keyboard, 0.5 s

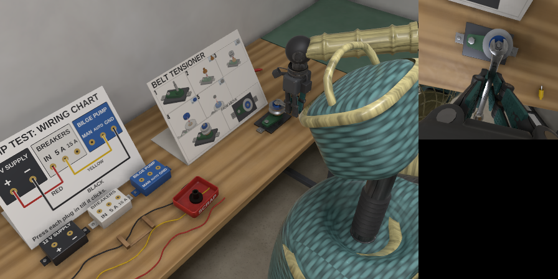R 237 940 1134, 1 100 0, 73 -1 68, 13. Base. Camera 1874, -4 69 73, 100 6 0

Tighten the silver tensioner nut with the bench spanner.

> a18 s11 e18 x13
